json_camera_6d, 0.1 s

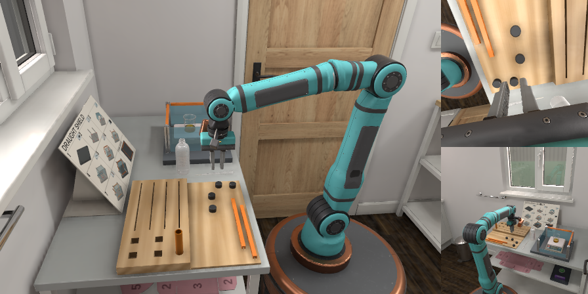R -11 63 1163, -2 86 50, -99 4 -11, 20. Base. Camera 1572, 2 -87 -50
{"arm": {"position": [-0.011, 0.063, 1.163], "rotation": [0.115, 0.503, -0.857, -0.993, 0.040, -0.110], "gripper": 0.020}, "base": [0.000, 0.000, 0.000]}

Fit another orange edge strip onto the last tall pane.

{"arm": {"position": [0.006, 0.090, 1.143], "rotation": [0.115, 0.498, -0.859, -0.993, 0.041, -0.110], "gripper": 0.020}, "base": [0.000, 0.000, 0.000]}
